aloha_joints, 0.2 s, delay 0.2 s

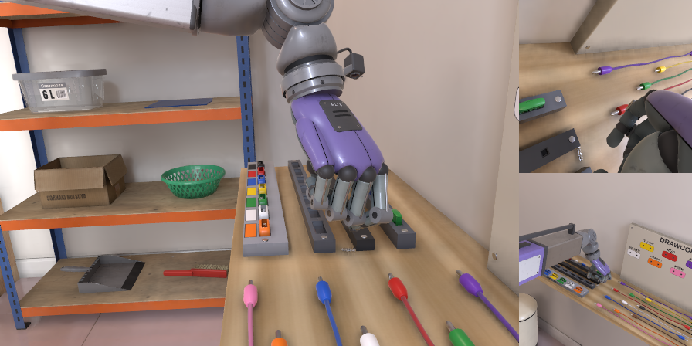R joints -19 78 199 -25 -72 71, 726 168 36, -20 11 -97, 66 -72 -21, 10, tips 18 27 104, 18 69 105, 6 36 87, -9 31 78, -18 32 70. Torso joints 697. Base. Camera 740 -242 212, -22 94 -28, 98 21 -5
[-0.328, 1.364, 0.199, -0.436, -1.263, 1.238, 0.11, 0.018, 0.027, 0.104, 0.018, 0.069, 0.105, 0.006, 0.036, 0.087, -0.009, 0.031, 0.078, -0.018, 0.032, 0.070, 0.697, 0.000, 0.000, 0.000]

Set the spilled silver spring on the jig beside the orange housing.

[-0.373, 1.354, 0.210, -0.563, -1.379, 1.577, 0.11, 0.018, 0.027, 0.104, 0.018, 0.069, 0.105, 0.006, 0.036, 0.087, -0.009, 0.031, 0.078, -0.018, 0.032, 0.070, 0.697, 0.000, 0.000, 0.000]
